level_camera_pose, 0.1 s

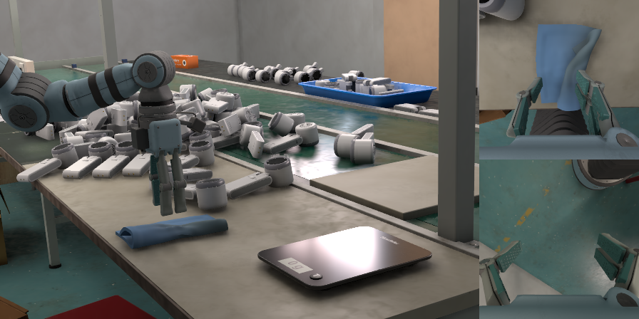R -345 315 507, 0 100 0, 29 0 96, 120. L -152 352 1222, 0 100 -1, 46 -2 -89, 60. Camera 1163, -1 23 97, 100 6 0
R414579377500600500529500596120 L462588555500600499546498411060

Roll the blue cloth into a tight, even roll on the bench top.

L462588555500600500546500411063
